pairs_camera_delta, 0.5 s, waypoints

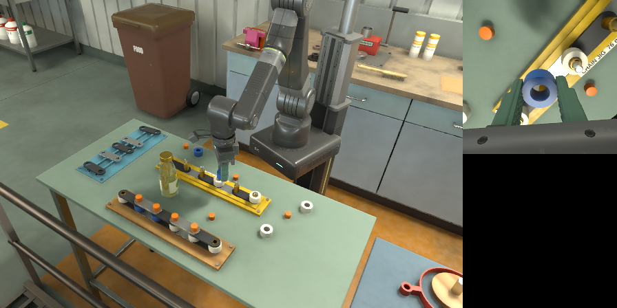R -27 60 1103, -2 80 61, -23 -59 77, 34. Base. Camera 1689, 3 -80 -61

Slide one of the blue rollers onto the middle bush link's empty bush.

position x=-71 y=-39 z=+79 rotation rx=+0.2 ry=-0.1 rz=+0.2 grip=-34 | base forward=+0 left=+0 turn_left=+0.0
